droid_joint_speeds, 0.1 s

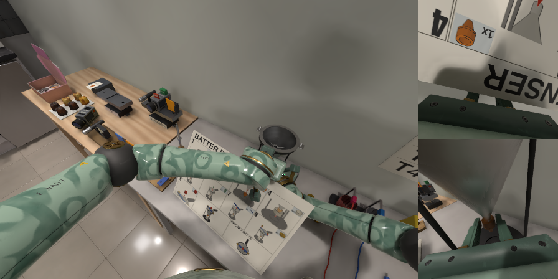R joints 30 41 -75 74 -63 -46 -31, 540 -263 934, 97 15 -18, 16 -99 1, 32. L joints 66 -4 -93 91 41 -80 -85, 433 -190 1092, 62 -44 -65, 56 83 -3, 28. Torso joints 499. Base. Head 0 47. Camera 104 0 1536, 68 0 -73, -1 -100 0

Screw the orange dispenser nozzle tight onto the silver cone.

[0.97, 0.23, -1.45, -0.67, -2.22, -0.02, 2.86, 0.79, 0.00, 0.02, 0.00, 0.01, 0.00, 0.01, 0.00, 0.75, 0.000, 0.000, 0.000, 0.00, 0.00, 0.00]
